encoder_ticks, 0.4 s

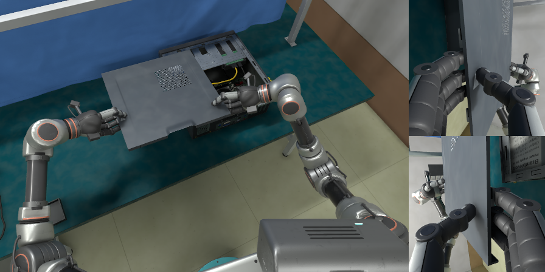R joints 40 19 -19 116 74 -81 153, 619 -63 1010, 27 87 -41, 2 -43 -90, 0, tips 0 -9 143, 23 13 147, 0 6 146, -23 2 144. L joints 49 48 -31 79 -69 70 -67, 655 252 1009, 32 -84 -43, 0 -46 89, 0, tips 0 7 144, 23 -14 149, 0 -8 146, -23 -4 144. Torso joints 612. Base. Camera 103 187 1786, 46 -19 -87, -30 -95 5
2504,2261,1835,3363,2885,1128,3793,0,0,-9,143,23,13,147,0,6,146,-23,2,144,2603,2592,1692,2952,1264,2845,1284,0,0,7,144,23,-14,149,0,-8,146,-23,-4,144,612,0,0,2048

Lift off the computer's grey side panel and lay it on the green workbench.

2498,2175,1723,3403,2740,1156,3874,0,0,14,131,23,-12,134,0,-10,138,-23,-6,140,2535,2683,1756,2918,1345,2911,1181,0,0,-12,134,23,10,136,0,10,136,-23,8,137,612,0,0,2048
